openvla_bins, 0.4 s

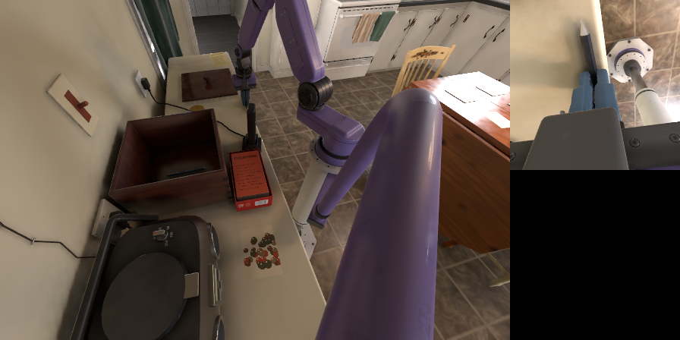R -46 -323 864, 0 60 80, 96 -21 16, 7. Camera 518, 0 -60 -80

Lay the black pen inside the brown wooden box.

114 119 78 128 111 106 0
